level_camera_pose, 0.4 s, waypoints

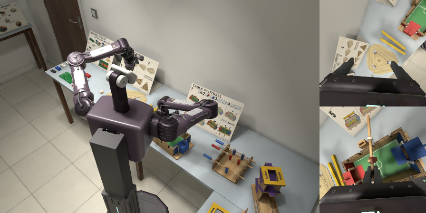R 29 1294 1207, 16 92 36, 38 27 -88, 6. L -196 1015 1489, 16 91 39, -26 42 -87, 110. Base. Camera 1446, -1 68 74, 100 2 0
R507823552516592536538527412006 L451754622516591539474542413110 B500500500

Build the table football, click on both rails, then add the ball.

R486825565507592539558528424000
